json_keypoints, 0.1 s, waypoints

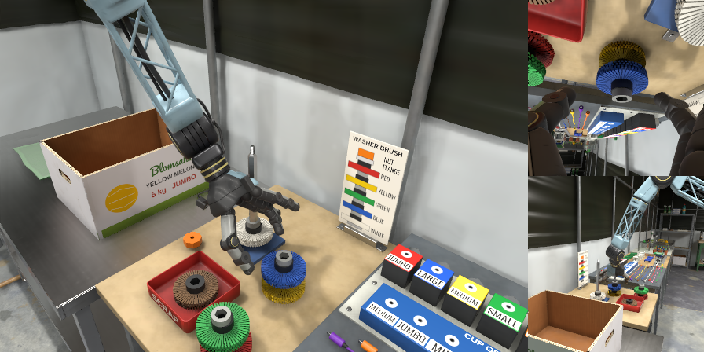R 755 130 119, 30 -51 -81, 86 51 0, 111, tips 0 -69 176, 30 124 158, 0 66 178, -30 124 157. Camera 441 -408 664, 44 74 -51, 86 -51 0
{"arm": {"points": [718.8, 191.2, 216.0, 698.4, 97.0, 118.9, 811.5, 163.4, 119.4], "thumb": [0.0, -68.9, 176.1], "index": [30.3, 123.8, 157.9], "middle": [0.0, 65.6, 178.0], "ring": [-30.3, 124.3, 157.2]}}

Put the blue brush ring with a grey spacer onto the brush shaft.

{"arm": {"points": [730.9, 193.2, 217.1, 711.7, 99.3, 119.3, 824.7, 167.2, 120.8], "thumb": [0.0, -68.7, 175.7], "index": [30.3, 125.5, 157.1], "middle": [0.0, 65.3, 178.0], "ring": [-30.3, 124.2, 157.6]}}
